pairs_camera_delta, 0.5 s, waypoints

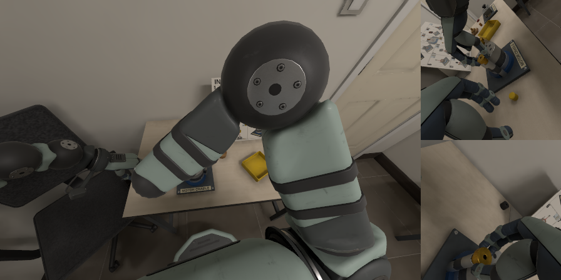R -107 92 514, 0 63 78, 12 -77 62, 19, tips 12 22 105, 20 52 106, 5 53 106, -8 36 47. L -254 120 485, 0 64 77, -89 35 -28, 31, tips 13 -17 104, 20 -61 106, 5 -61 105, -8 -33 55. Base. Head -16 51. Camera 562, 0 -63 -78

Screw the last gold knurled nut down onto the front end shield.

R: position x=+0 y=+1 z=+0 rotation rx=+0.0 ry=+1.5 rz=+1.7 grip=-15 thumb thumb_x=+5 thumb_y=+11 thumb_z=-3 index index_x=-2 index_y=-8 index_z=-3 middle middle_x=+0 middle_y=-5 middle_z=-2 ring ring_x=+0 ring_y=-1 ring_z=+1 | L: position x=+0 y=+0 z=+0 grip=-1 thumb thumb_x=+0 thumb_y=+0 thumb_z=+0 index index_x=+0 index_y=+0 index_z=+0 middle middle_x=+0 middle_y=+0 middle_z=+0 ring ring_x=+0 ring_y=+0 ring_z=+0 | base forward=+0 left=+0 turn_left=+0.0
